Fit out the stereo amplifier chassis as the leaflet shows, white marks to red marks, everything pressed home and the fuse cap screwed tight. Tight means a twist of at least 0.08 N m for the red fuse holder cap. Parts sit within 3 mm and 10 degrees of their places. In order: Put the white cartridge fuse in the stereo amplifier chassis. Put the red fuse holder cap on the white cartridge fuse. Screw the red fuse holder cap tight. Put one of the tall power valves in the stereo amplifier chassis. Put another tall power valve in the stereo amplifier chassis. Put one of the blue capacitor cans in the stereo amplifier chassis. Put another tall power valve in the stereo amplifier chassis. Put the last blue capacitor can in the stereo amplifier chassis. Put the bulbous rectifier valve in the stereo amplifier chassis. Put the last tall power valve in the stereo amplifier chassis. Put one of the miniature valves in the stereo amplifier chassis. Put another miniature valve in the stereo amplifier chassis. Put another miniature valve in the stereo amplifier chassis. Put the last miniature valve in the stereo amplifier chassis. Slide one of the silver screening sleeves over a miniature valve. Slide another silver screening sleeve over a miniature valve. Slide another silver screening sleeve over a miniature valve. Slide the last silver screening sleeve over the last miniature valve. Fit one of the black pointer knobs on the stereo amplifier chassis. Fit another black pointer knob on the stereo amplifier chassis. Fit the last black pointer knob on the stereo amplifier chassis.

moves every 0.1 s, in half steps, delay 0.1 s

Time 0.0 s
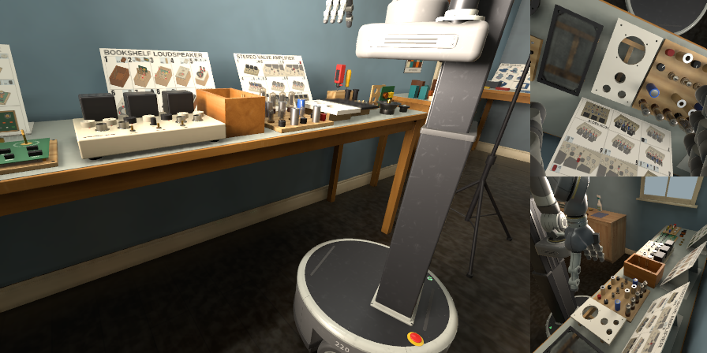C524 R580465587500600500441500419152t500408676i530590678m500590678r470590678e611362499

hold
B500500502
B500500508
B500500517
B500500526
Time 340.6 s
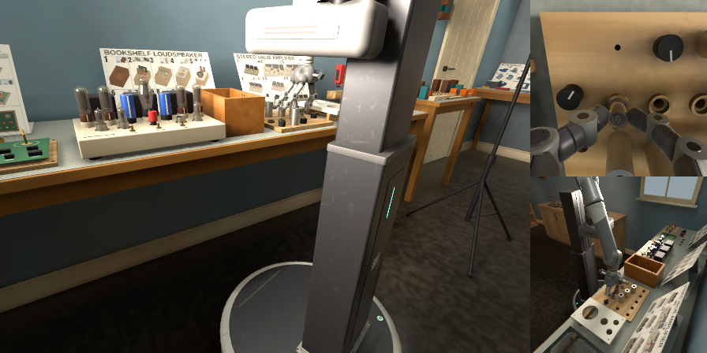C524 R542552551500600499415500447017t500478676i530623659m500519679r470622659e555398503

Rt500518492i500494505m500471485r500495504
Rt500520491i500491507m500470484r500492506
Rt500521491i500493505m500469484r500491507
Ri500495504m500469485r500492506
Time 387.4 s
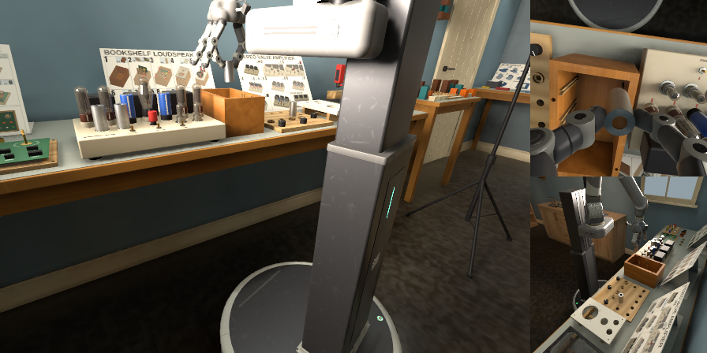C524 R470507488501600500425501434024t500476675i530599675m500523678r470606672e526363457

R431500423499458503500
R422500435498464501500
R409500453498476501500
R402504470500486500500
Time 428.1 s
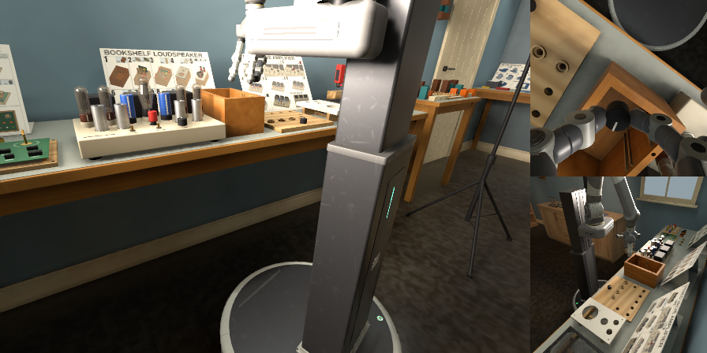C524 R489518499501600500459500409021t500476675i530595676m500520676r470602674e525364460

R404498443499514503500
R405498440499512503500
R408498437499510503500
R410498434498510501500
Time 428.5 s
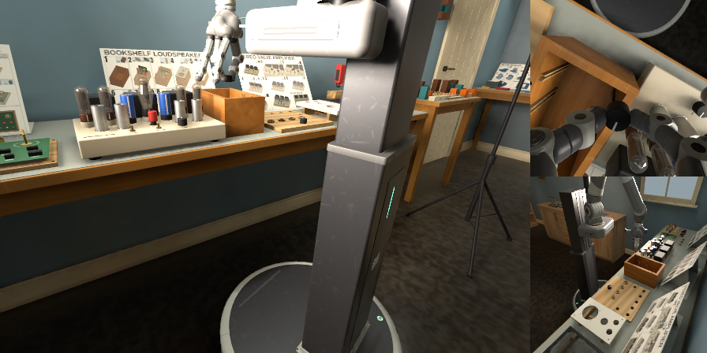C524 R468517486501600500450500414021t500476675i530595676m500520676r470602674e515365458

R412496434500508500500
R415498431501506502500
R415498426499504503500
R417498426499504503500
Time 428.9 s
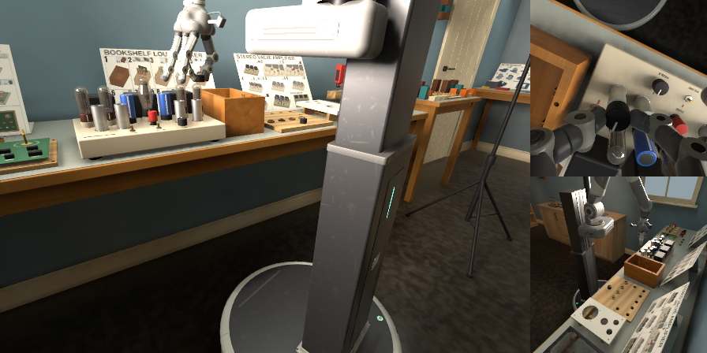C524 R449516470501600500444501417021t500476675i530595676m500520676r470602674e505367455

R419498425
R422500422
R430518426
R442542437
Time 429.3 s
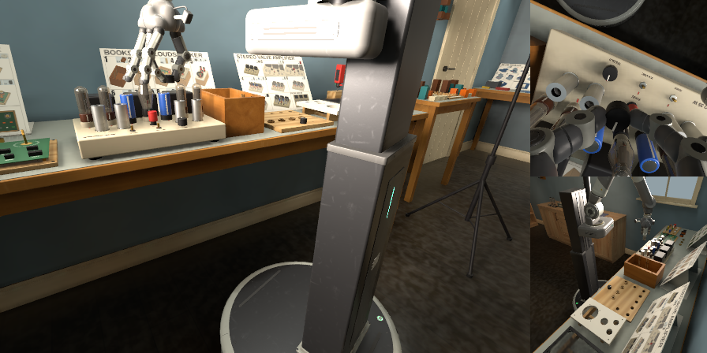C524 R432517453500600500443500418021t500476675i530595676m500520676r470602674e495370452

R465574463
R487594487
R499586498
R503564501
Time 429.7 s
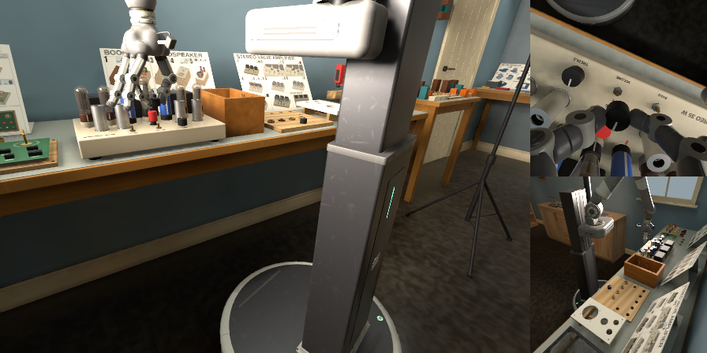C524 R425533446501600500443500418021t500476675i530595676m500520676r470602674e479379452

R503534501
hold
hold
hold
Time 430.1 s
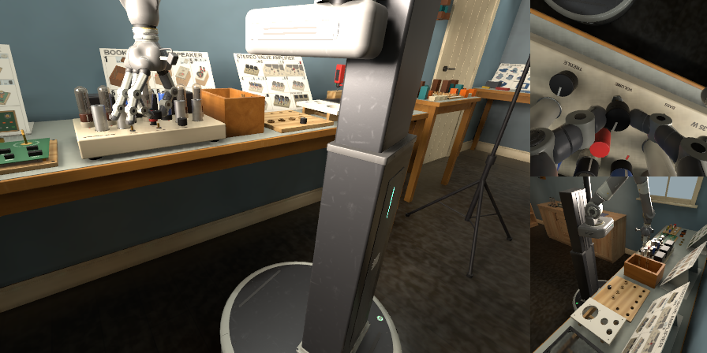C524 R425540446500600500443500418021t500476675i530595676m500520676r470602674e473384453

R503506501500502500500
R503510501500504500500
R502512499
R500510500
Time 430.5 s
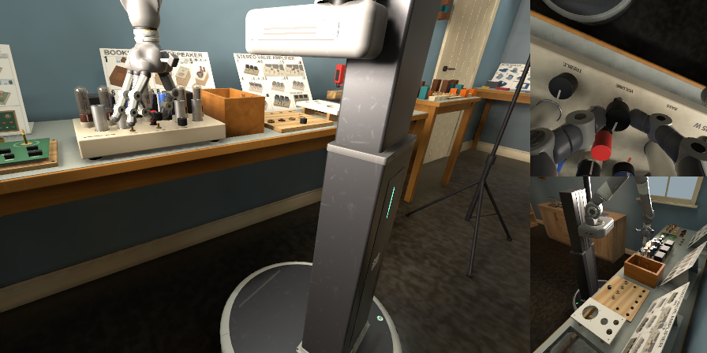C524 R426541446500600500442500419021t500476675i530595676m500520676r470602674e472384453

R500508500
R500508500
R500508500
R500508500
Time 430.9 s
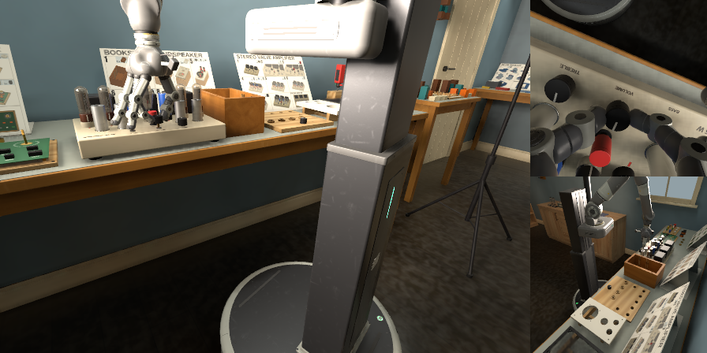C524 R426543446500600500442500419021t500476675i530595676m500520676r470602674e470386452

hold
hold
hold
R500506500
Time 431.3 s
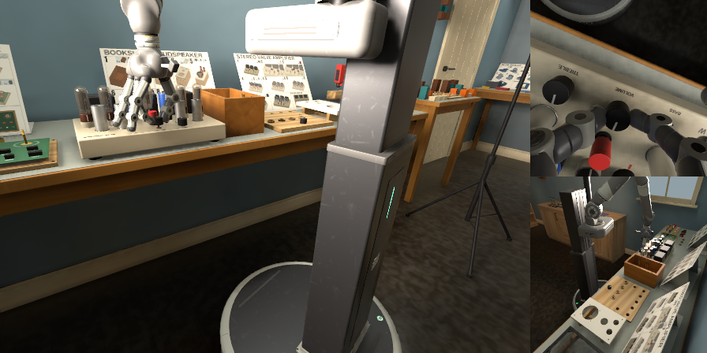C524 R426544446500600500442500419021t500476675i530595676m500520676r470602674e470386452

R500512500
R500514500
R500512500
R501512502
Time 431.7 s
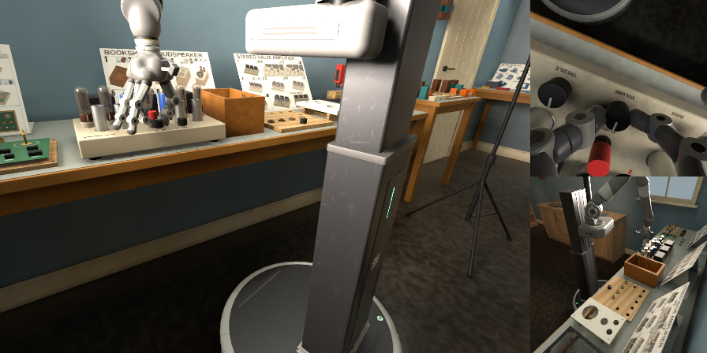C524 R426546446500600500442500419020t500476674i530595676m500520676r470602674e468388452

R501516502
R500516500
R500514500
R500508500
R500500500
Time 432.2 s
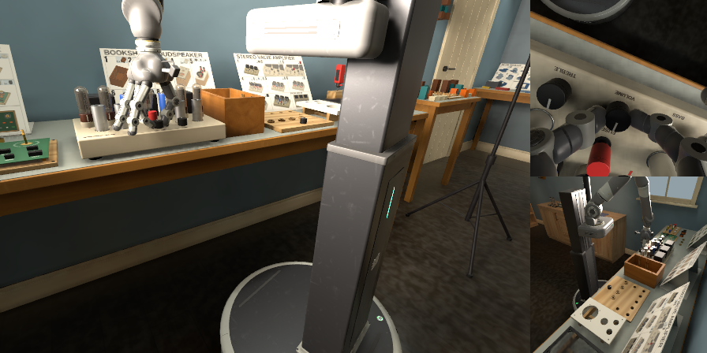C524 R426547446499600500442500419020t500476674i530595676m500520676r470602674e468388452

R500496500
R501494502
hold
hold
R500496500t500513496m500479492r500503498
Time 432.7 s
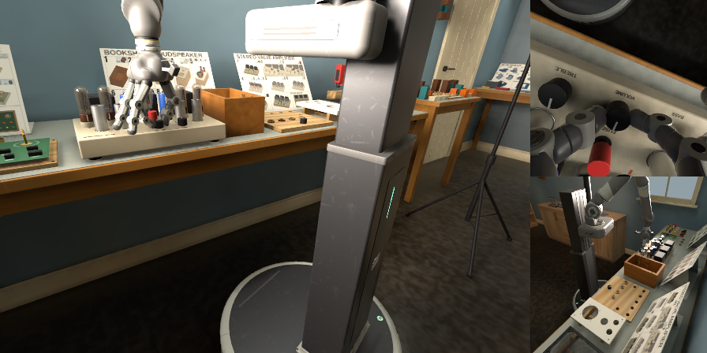C524 R426546446500600500442500419021t500476674i530595676m500520677r470602674e468388452

R500498500t500499500m500499500r500501500
Rt500499500m500501500
Rt500498500m500503500
Rt500497500m500503500
R500492500t500492500i500509496m500509500r500507496
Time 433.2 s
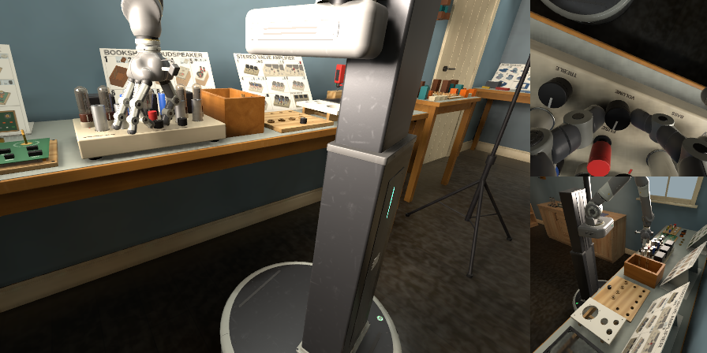C524 R426546446500600500442500419026t500473675i530595676m500523677r470602674e468388452

R500468500t500487500i500516491m500513500r500513491
R500442500t500490501i500517491m500511501r500511492
R502414499i500516490r500510493
R505400503i500514490r500511491
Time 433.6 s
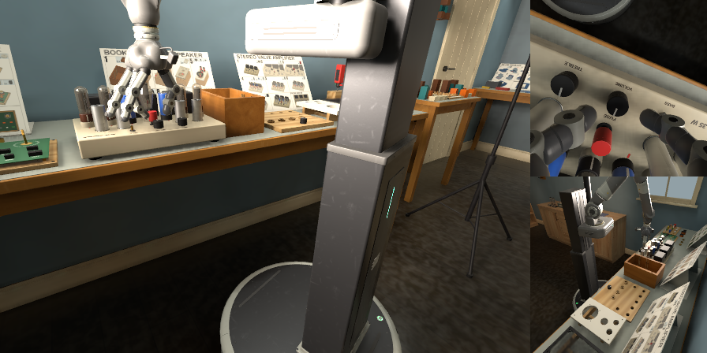C524 R426537446500600500442500419048t500463675i530611668m500535678r470612667e473383452

R519404519i500511491r500510492
R538420538m500501500
R559454559497500499500i500504496
R574486573497498499500i500502498r500504496
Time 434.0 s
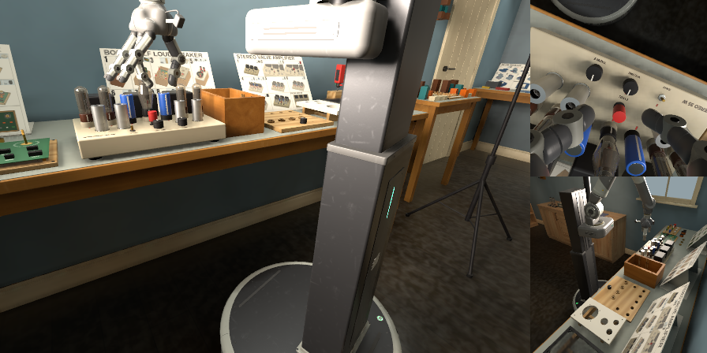C524 R431517452499600500442499418051t500462676i530623658m500536678r470622660e491371451

R579500577
R583500576499498498500
R585500574r500504496
R586500571501498497500r500503497
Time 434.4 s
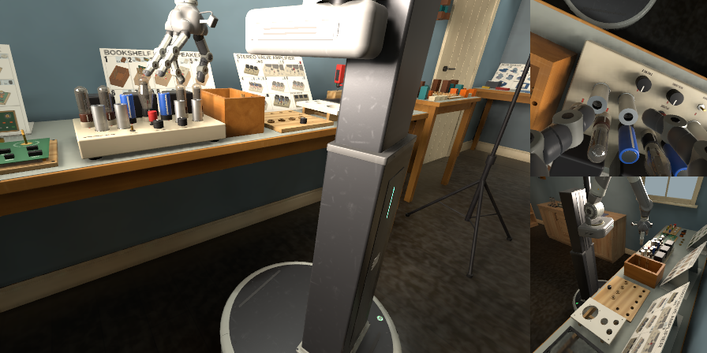C524 R449517469499600499444499417051t500462676i530624657m500536678r470621660e503367455

R586500571501496497500
R587500569
R589500568500498500500r500503497
R590500566
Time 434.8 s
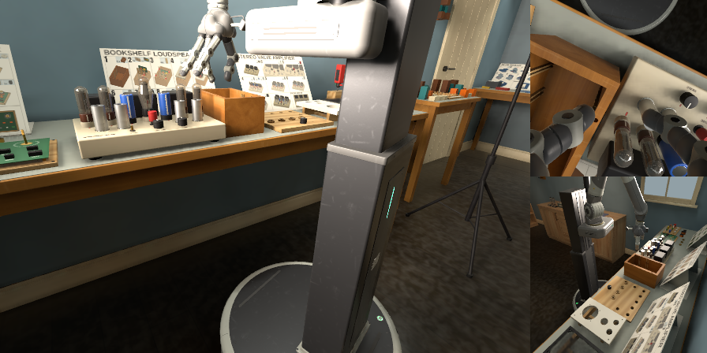C524 R468517484500600499446499416051t500462676i530624657m500536678r470620661e513365458

R590500566502498499500r500503497
R592500563r500503497
R593500560501498497500r500503497
R593500560501498497500r500506494
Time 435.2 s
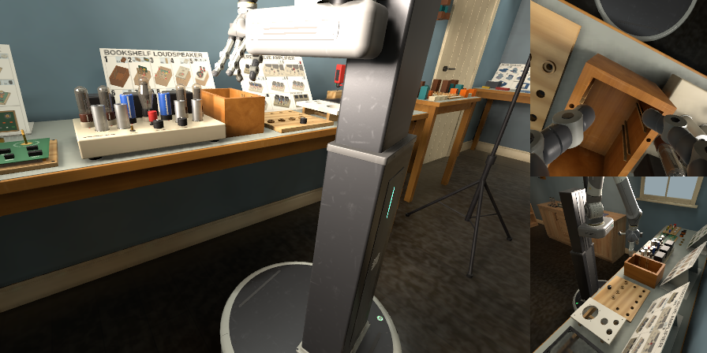C524 R488517499499600499447499415051t500462676i530624657m500536678r470618663e523364460

R594500558501498497500
R596500555501498497500
R597500553502498499500
R597498553500498500500
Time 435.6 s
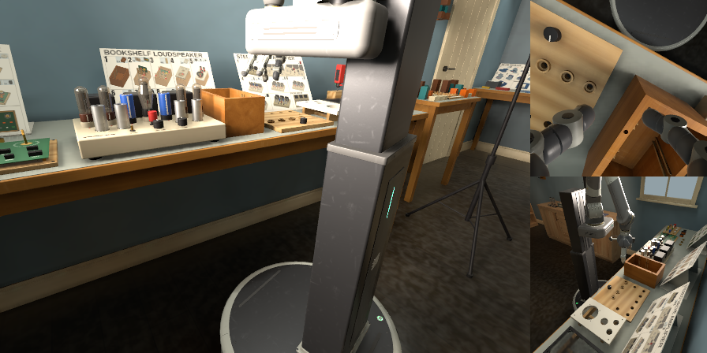C524 R509517512500600499449499414051t500462676i530624657m500536678r470619662e531365463

R599500552499498498500
R598502550501498497500
R595512547501498497500
R588528539
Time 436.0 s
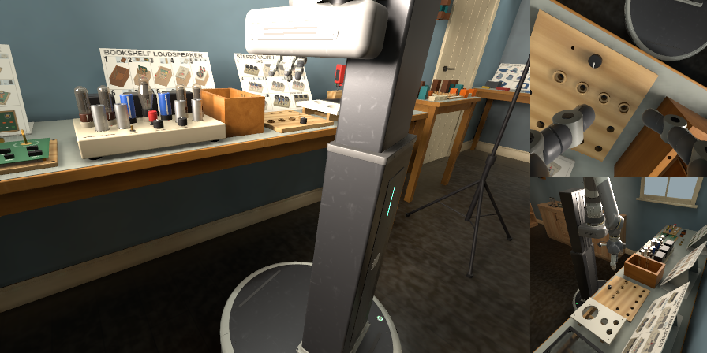C524 R530518523500600499451499413051t500462676i530624657m500536678r470619662e540367467

R559562527502498499500
R525594513
R505608503
R498606501
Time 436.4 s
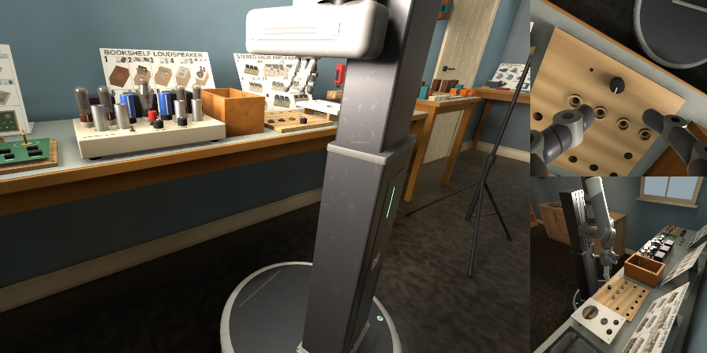C524 R541533528499600499452499412051t500462676i530624657m500536678r470619662e548375480

R497588499
R497564497
R497532499
R497508499
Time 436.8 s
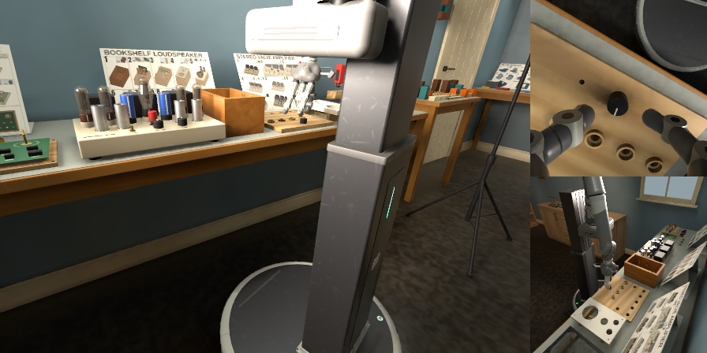C524 R541551528500600499452499413051t500462676i530624657m500536678r470619662e547387496

R497500499
hold
R500502500t500504500m500496500
R500510500t500505500m500495500
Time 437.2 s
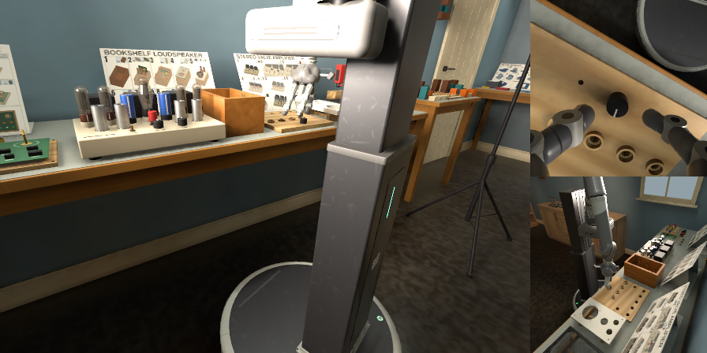C524 R541551528500600500452500413051t500462676i530624657m500536678r470619662e546388496

R500518500t500505500m500495500
R500524500t500501500m500498500
R500526500t500508498i500497503m500489497r500504496
R502520499t500502500i500501500m500498500r500506495
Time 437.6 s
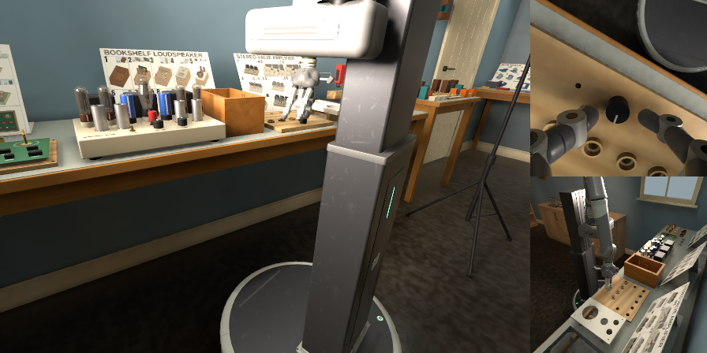C524 R541555528500600500452500413042t500466676i530624657m500532678r470619662e546391499

R500512500t500507498i500498502m500490497r500504496
R500506500t500499501i500501499m500503502r500503497
R500502500i500501499m500503501r500503497
Ri500504496
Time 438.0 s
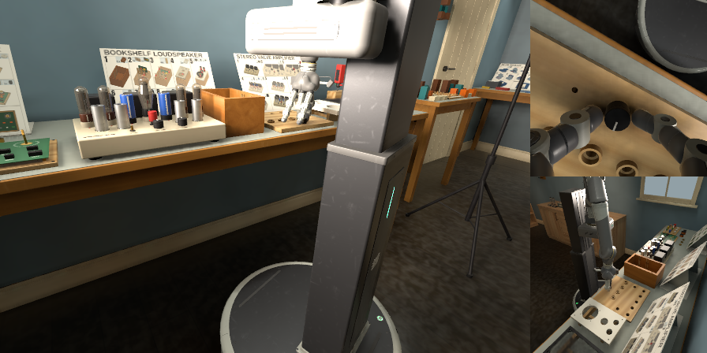C524 R541558528500600500452500413032t500470675i530621660m500526677r470622659e545394501

hold
Rt500504500i500503497m500496500
Rt500505500m500495500
Rt500505500i500503497
Rt500505500m500495500
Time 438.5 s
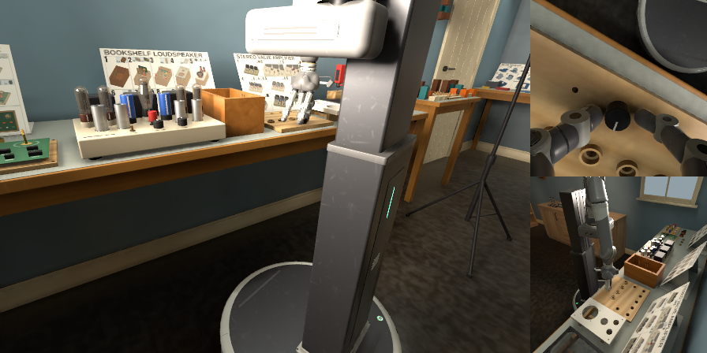C524 R541558528500600500452500413032t500471676i530622660m500526678r470624657e545393501

Rt500505500m500495500
Rt500505500m500495500
Rt500505499m500493498
Rt500515494i500501499m500477490r500495504
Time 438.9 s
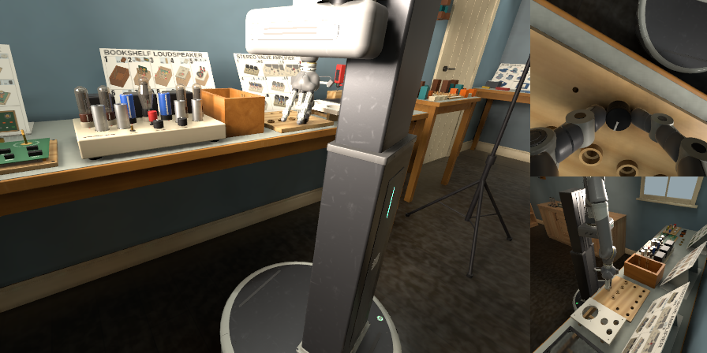C524 R541558528500600500452500413025t500475676i530621661m500523679r470624657e545393501

Rt500525489i500497503m500463481r500493506
Rt500528487i500493505m500460478r500492506
Rt500528487i500492506m500460478r500492506
Ri500492505m500460479r500492506
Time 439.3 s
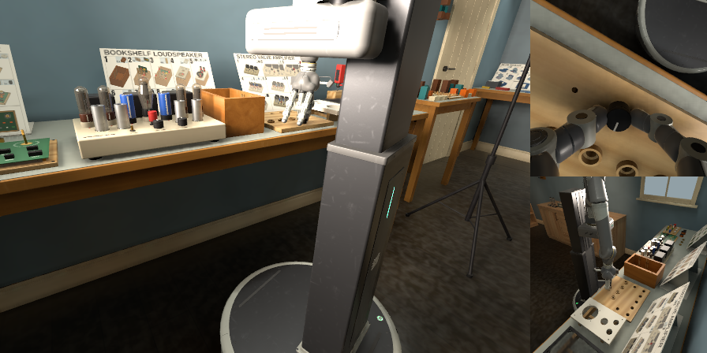C524 R541558528500600500452500413021t500477675i530615665m500521677r470617663e545394501

Rt500527488i500492505r500492505
Ri500492505r500492505
Ri500492505r500492505
Ri500492505r500492505
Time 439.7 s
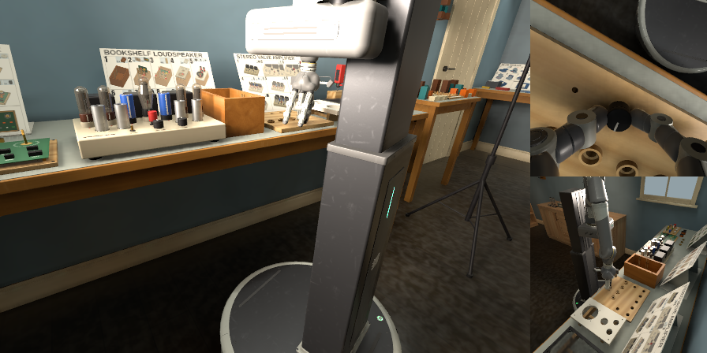C524 R541558528500600500452500413021t500477675i530606671m500521677r470608669e545394501

Ri500494503r500492505
R500496500r500491504
R500490500
R499472498i500497501r500495502
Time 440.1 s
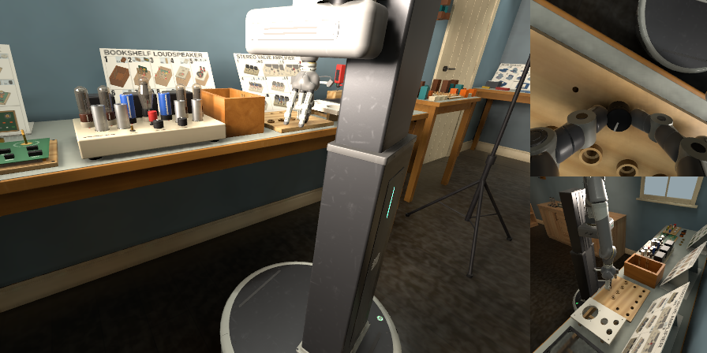C524 R541557528500600500452500413021t500477675i530599675m500521677r470599674e545393501

R499452498
R500424500i500496501e499444446
R500404500e500434429
R498394501e505432418
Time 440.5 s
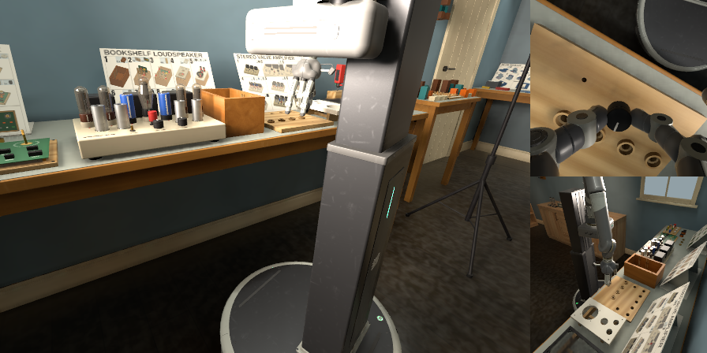C524 R541544528500600500452500413021t500477675i530595676m500521677r470595676e546385493

R497394497e500440416
R478404490498502501500e486446418
R455420479e475456428
R428452466498502501500e465470448
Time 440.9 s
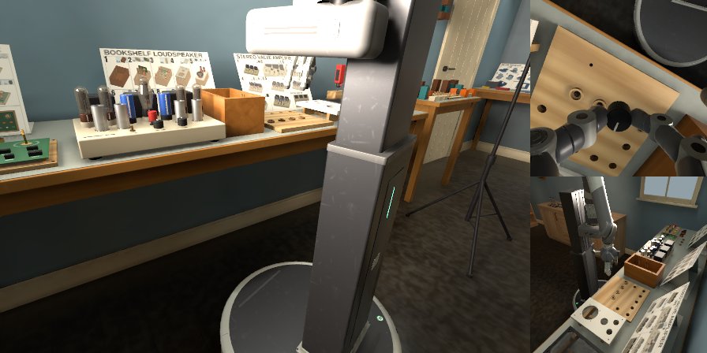C524 R538522527500600500451500413021t500477675i530594676m500521677r470594676e545371475

R409482458498504501500e459482469
R401498452e458488480
R402498450500502500500e460490481
R405498446500504500500
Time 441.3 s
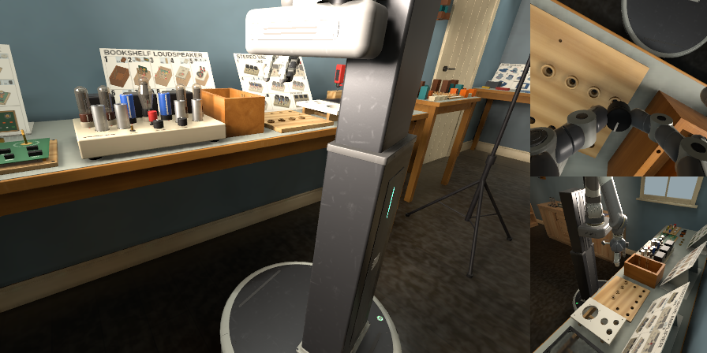C524 R518518517500600500449500414021t500477675i530594676m500521677r470594676e536366466

R405498446
R405498446498502501500
R407498446498504501500
R408500443
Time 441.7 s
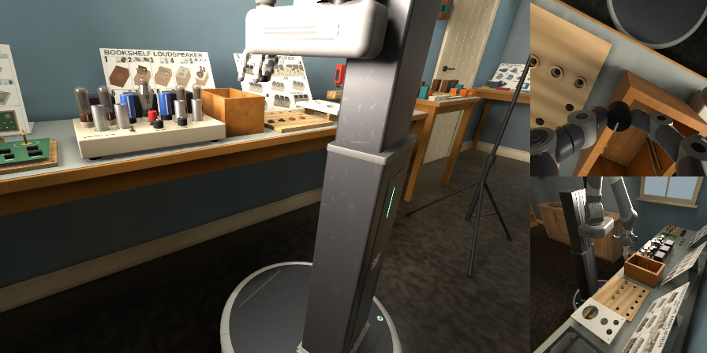C524 R498517505501600500447501415021t500477675i530594676m500521677r470594676e527364462

R408498443499502503500
R408498441499502503500
R410498441501504502500
R409500439
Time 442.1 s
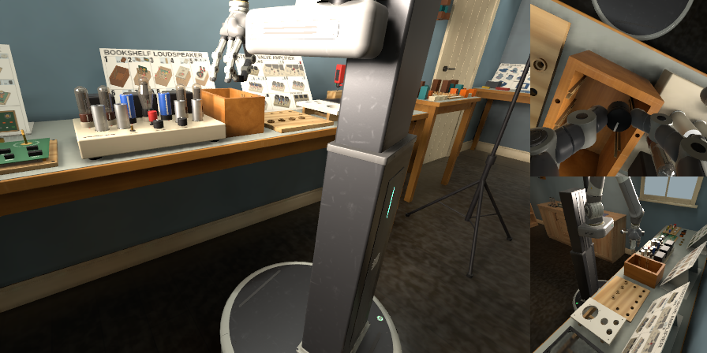C524 R478517492501600500444500417021t500477675i530594676m500521677r470594676e519364459

R411498438498502501500
R413498438498504501500
R412498436
R413498433499502503500
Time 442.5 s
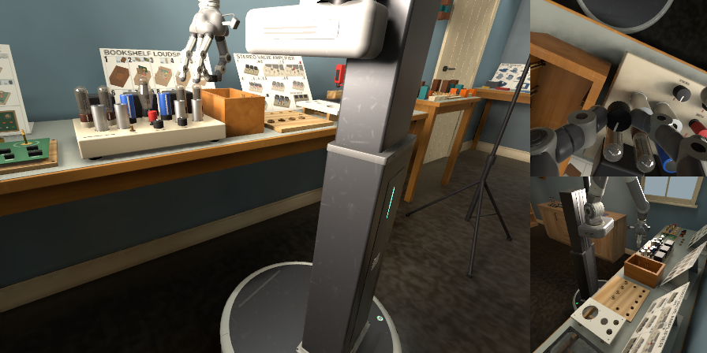C524 R458517478501600500442501419021t500477675i530594676m500521677r470594676e510365456

R415498433499504503500
R415498433
R417498432500502500500
R417498430500502500500
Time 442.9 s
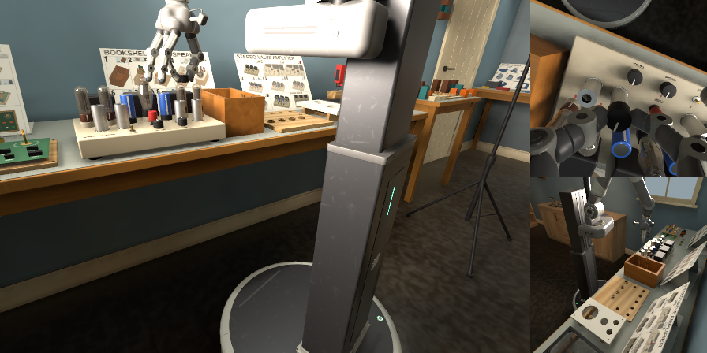C524 R439516463501600500440500420021t500477675i530594676m500521677r470594676e500368454

R418498428499504503500
R420498429499504503500
R422502428
R428522433500502500500
